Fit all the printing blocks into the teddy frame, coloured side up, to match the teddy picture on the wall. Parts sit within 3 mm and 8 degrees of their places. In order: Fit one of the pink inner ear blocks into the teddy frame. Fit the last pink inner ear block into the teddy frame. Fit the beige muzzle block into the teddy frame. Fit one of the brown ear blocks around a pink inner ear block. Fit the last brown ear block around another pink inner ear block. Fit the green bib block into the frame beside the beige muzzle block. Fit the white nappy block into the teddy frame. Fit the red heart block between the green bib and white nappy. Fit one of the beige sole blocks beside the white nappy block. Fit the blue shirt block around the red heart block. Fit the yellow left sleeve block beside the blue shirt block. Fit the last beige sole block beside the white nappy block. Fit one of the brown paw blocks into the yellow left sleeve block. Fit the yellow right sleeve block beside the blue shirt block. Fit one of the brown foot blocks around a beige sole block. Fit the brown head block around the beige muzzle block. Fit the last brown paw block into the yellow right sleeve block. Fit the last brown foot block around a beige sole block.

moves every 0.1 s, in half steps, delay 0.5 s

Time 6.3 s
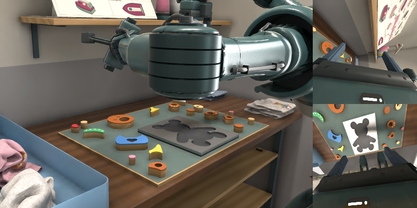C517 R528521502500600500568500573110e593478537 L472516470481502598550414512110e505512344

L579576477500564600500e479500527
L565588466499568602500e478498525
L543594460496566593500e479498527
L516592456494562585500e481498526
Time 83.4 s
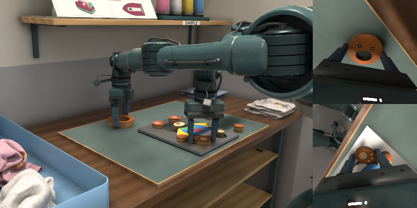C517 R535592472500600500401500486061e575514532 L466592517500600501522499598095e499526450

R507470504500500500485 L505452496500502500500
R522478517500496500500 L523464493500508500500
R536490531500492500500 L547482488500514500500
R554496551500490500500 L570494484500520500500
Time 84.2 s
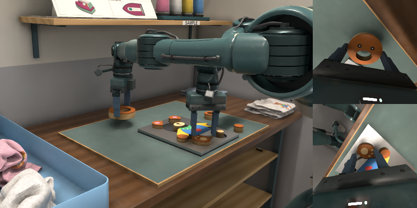C517 R536586474500600500401500485047e577510534 L469583516500600501525499597094e495520446

R580500573502486499500 L602500477499532498500
R573500566499486498500 L594500479500530500500
R562502555499488498500e584492525 L578500481498524501500
R544508537502492499500 L557502488498518499500e505498509
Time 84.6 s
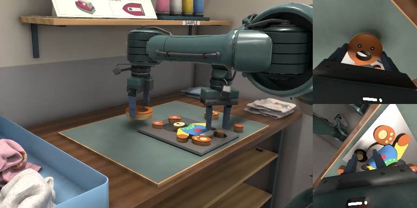C517 R552585488499600500403499474046e595507550 L489582512499600501544499590094e489518437

R528512523502496499500 L535504492499512498500e502496506
R512508511 L516502497
R504504505
R498498501500500500500
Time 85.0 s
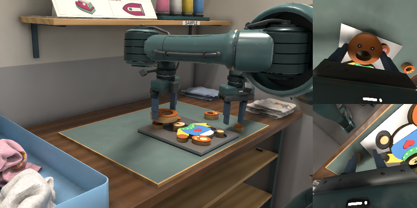C517 R567585502499600500406499465046e611506558 L508582508500600501561499579094e489518436

hold
hold
hold
L500506500500502500500
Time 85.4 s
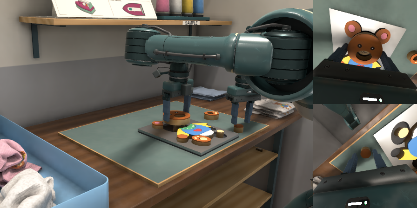C517 R573587507499600500408499461046e621507560 L516583506500600500568500573094e489518437

L500512500498502501490
L498514501
L498512501
L500510500
L502508499
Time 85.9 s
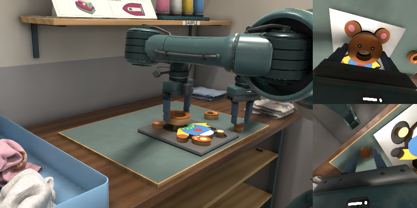C517 R573587508499600500408499461046e621507560 L516583506500600501568500573094e489518437

hold
hold
L500500500
hold
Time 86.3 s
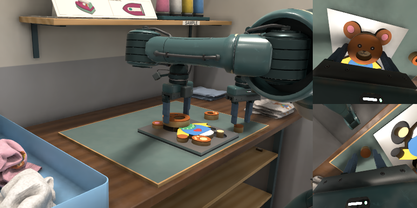C517 R573587507499600500408499461046e621507560 L516586506500600500569500572094e490519438

R500502500
R500510500 L500504500502500499500
R499518498 L500510500
R499522498 L499514498
R499520498 L500514500
R500516500 L500514500
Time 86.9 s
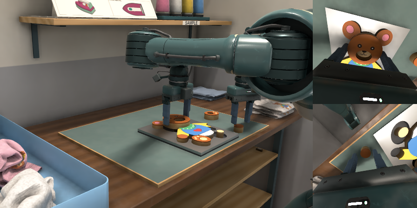C517 R573587507499600500408499461046e621507560 L516587506500600500569500572094e490519438

R500510500500500500484 L500512500500498500510
R500506500 L500508500500498500506
hold
hold
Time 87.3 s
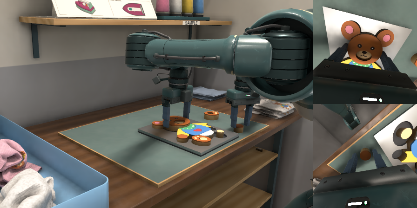C517 R573591507499600500408500461046e620509560 L516589506500600500569500572094e490520437

hold
hold
R500496500500500500497 L500496500
R500486500 L500484500
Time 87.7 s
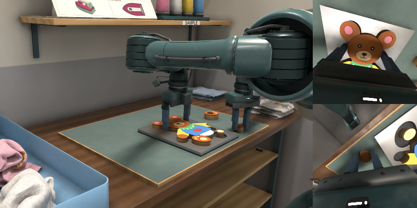C517 R573593507499600500408500461033e619510560 L516591506500600500568500573100e490522438

R500474500500498500500 L500468500
R498460501500496500500 L497446497
R494452500500492500500 L491428492501502502500
R485466498500476500500 L477438478500506500500
R472484498500454500500e477484492 L459460460500510500500
R456496498500430500500e464488490 L432482437500514500500
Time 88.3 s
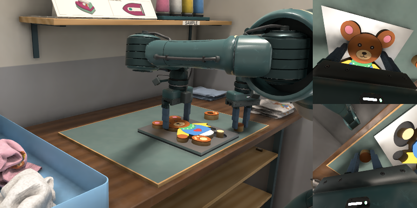C517 R573591507500600500408500461032e619510560 L516589506500600500568500573100e490521438

R443498498500412500500e454494486 L416494420500516500500
R436500496500400500500e450504485 L407500410500518500500
R436500496500398500500e452504485 L407500410500520500500
R443502496500404500500e456504484 L413500417498520501500
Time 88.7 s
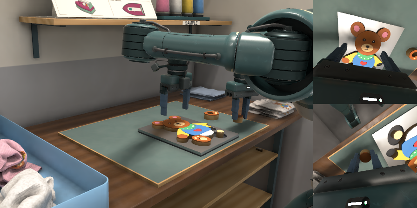C517 R570583507499600500417500445032e619504559 L511576501500600501571500570100e487514431

R451502496500418500500e460504483 L427500428498516501500
R466502497501442502500 L448500449500510500500
R479504498501464502500 L468500468500506500500
R490504501500482500500 L486500487
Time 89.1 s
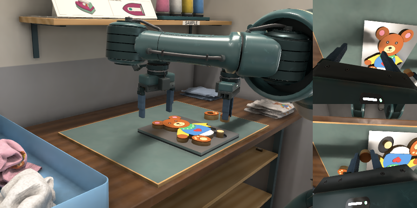C517 R559583506500600500462500407032e611504557 L495575485500600502579499562100e482513415

L495500497
hold
hold
R504512499501500502500
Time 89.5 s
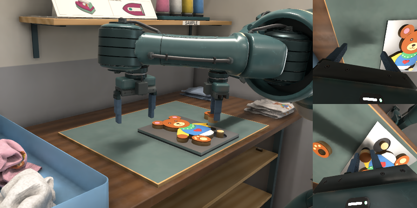C517 R550583505500600500514500401032e603505554 L482575471500600502585499553100e481514397

R508524498501500502490
R504524499498500501490
R498516499498500501490
R496512499
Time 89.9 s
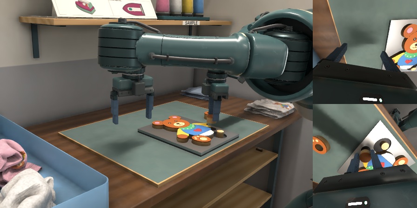C517 R549584505500600500519500402032e602505553 L481575470500600501585499553100e481514396

R496512499
R498512501
R500512500
R502510499
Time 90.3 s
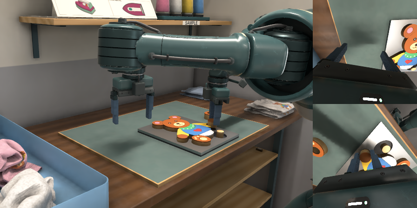C517 R549588505499600500519500402032e602507554 L481575471500600501585499553100e481514396

R502508499500500500510
R500506500500500500506
hold
hold
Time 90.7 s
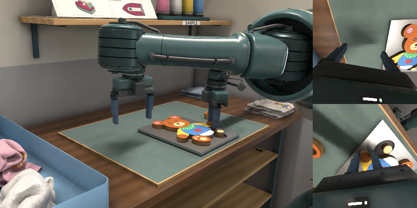C517 R549590505499600500519500402032e601509553 L481575471500600501585499553100e481514396

hold
R500498500
R500496500
R500490500
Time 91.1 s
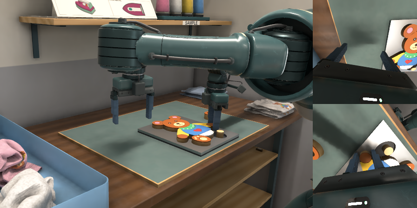C517 R549592505499600500519500402038e601510553 L481575471500600501585499553100e481514396

R500484500
R501474502500498500500
R502470508500494500515
R503478526500478500500
R505490544500462500525
R509498568500442500500
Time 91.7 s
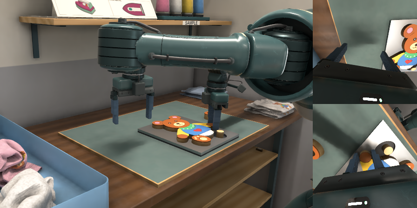C517 R549590505499600500519500402038e601509553 L481575471500600501585499553100e481514396

R513500586500424500508e554498520
R516500597500414500500e559496518
R516500597502412499500
R514502590502420499500
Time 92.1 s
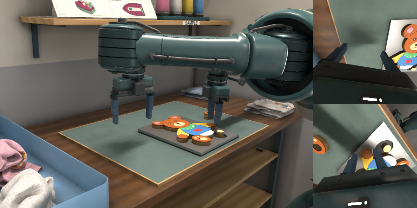C517 R549586507499600500526500403052e604507554 L481575470500600501585499553100e481514396

R510502578500430500500
R508508556500450500500
R505512532502470499500
R502510514502486499500
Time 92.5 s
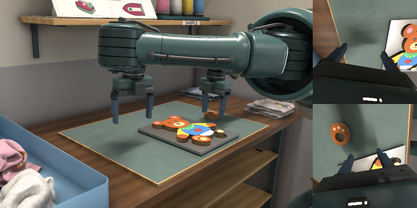C517 R551585524499600500570500428069e615507559 L481575471500600501585499553100e481514396

hold
R501500502500498500500
hold
hold
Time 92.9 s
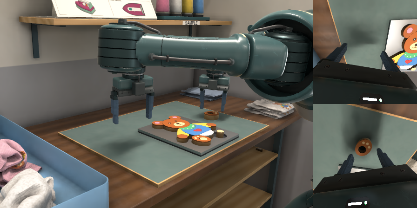C517 R554586541499600499596500470069e623509561 L481575471500600501585499553100e481514396

R499510498500502500500
R501520498
R502522499
R500518500
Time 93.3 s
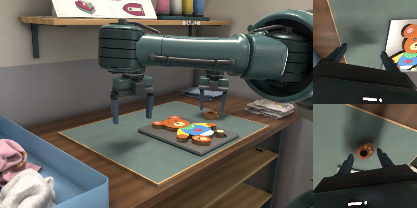C517 R554587543500600500597500477069e624509561 L481575471500600501585499553100e481514396

R500516500
R500512500500500500484
hold
hold
